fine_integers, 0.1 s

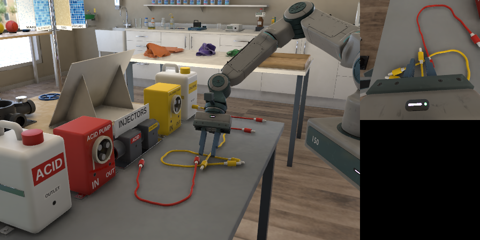R 445 -185 43, 30 60 -74, 90 -44 0, 26. Base. Camera 661 727 472, -14 -93 -33, -99 14 0
44507,-18516,4256,-22286,-13855,-8552,2610,0,0,0

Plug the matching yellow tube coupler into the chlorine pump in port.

45249,-16912,2647,-22300,-13844,-8549,2610,-14,0,5
